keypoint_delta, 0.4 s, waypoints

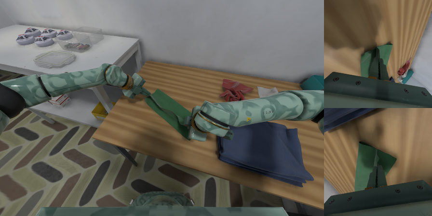R 123 413 222, -2 92 38, -23 37 -90, 2. L -78 416 426, 59 76 26, 63 -64 44, 2. Base. Head 0 52. Camera 1245, 0 79 62, 100 0 0

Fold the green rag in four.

R500500500499502496501499504 L500500500498504498504498502 B500500500
